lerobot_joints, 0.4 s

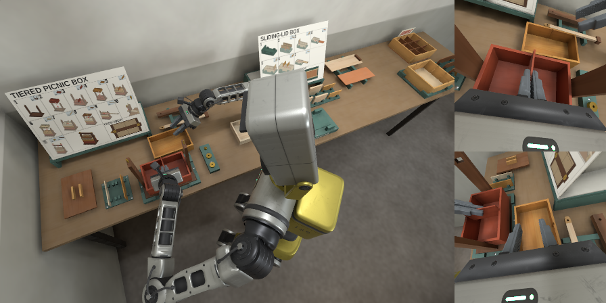R joints 60 54 -67 103 -101 40 -8, 535 -129 136, 49 61 -62, 78 -62 0, 36. L joints 48 42 -66 117 -144 53 33, 482 45 101, 58 -51 -63, -65 -76 0, 3. Torso joints 417. Base. Camera 122 300 958, 16 -46 -87, -90 -43 6
{"right_j1.pos": 60.0, "right_j2.pos": 53.6, "right_j3.pos": -67.3, "right_j4.pos": 103.5, "right_j5.pos": -100.9, "right_j6.pos": 40.4, "right_j7.pos": -8.3, "right_grip.pos": 32, "left_j1.pos": 48.3, "left_j2.pos": 42.0, "left_j3.pos": -65.6, "left_j4.pos": 117.3, "left_j5.pos": -143.9, "left_j6.pos": 52.8, "left_j7.pos": 32.6, "left_grip.pos": 3, "t1.pos": 417.2, "forward.pos": 0.0, "left.pos": 0.0, "turn_left.pos": 0.0}

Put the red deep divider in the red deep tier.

{"right_j1.pos": 59.9, "right_j2.pos": 53.6, "right_j3.pos": -67.3, "right_j4.pos": 103.4, "right_j5.pos": -100.9, "right_j6.pos": 40.4, "right_j7.pos": -8.4, "right_grip.pos": 32, "left_j1.pos": 45.4, "left_j2.pos": 41.5, "left_j3.pos": -66.9, "left_j4.pos": 114.7, "left_j5.pos": -147.4, "left_j6.pos": 49.0, "left_j7.pos": 32.5, "left_grip.pos": 0, "t1.pos": 417.9, "forward.pos": 0.0, "left.pos": -0.1, "turn_left.pos": 0.0}
